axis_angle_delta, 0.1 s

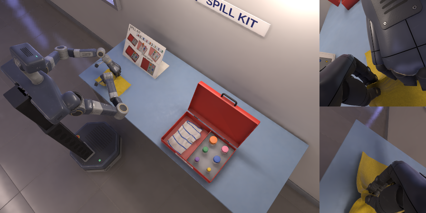R 416 33 867, 0 -1 -100, 20 98 0, 0, tips 14 37 124, 21 51 126, 4 51 125, -13 48 122, -28 49 109. L 528 30 866, 0 0 -100, -14 99 0, 0, tips 16 -40 124, 22 -54 126, 5 -54 125, -13 -47 121, -28 -49 109. Base. Camera 13 -1032 2393, 31 33 -89, 67 -74 -4

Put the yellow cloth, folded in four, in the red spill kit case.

right position: -0.2 0.1 0.9; rotation: 0.19 0.98 -0.10 0.1; thumb: 0.6 3.7 -1.9; index: -0.3 -2.1 -1.0; middle: 0.1 -1.1 -0.6; ring: 0.0 -0.1 0.0; little: 0.0 0.0 0.0
left position: 0.0 0.0 1.0; rotation: 0.44 -0.88 0.17 0.1; gripper: 0.0; thumb: 0.5 -3.6 -1.9; index: -0.3 2.0 -0.9; middle: 0.0 1.0 -0.5; ring: 0.0 0.0 0.0; little: 0.0 0.0 0.0
base: 0.0 0.0 0.0
